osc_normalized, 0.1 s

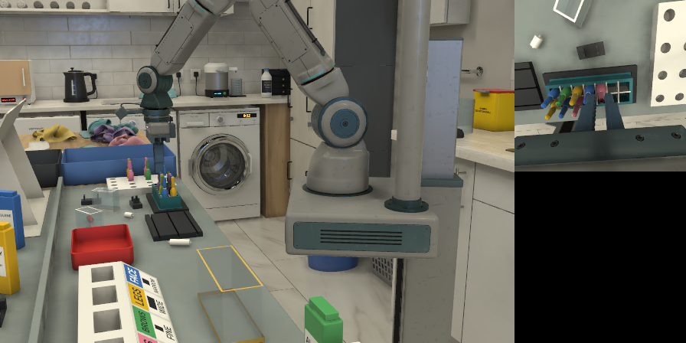R 513 -71 95, 0 0 -100, 40 -92 1, 12. Base. Camera 110 1258 381, 11 -97 -21, -99 -11 -1

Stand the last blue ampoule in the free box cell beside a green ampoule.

[0.010, -0.040, 0.074, 0.000, 0.000, 0.000, 0.77, 0.000, 0.000, 0.000]
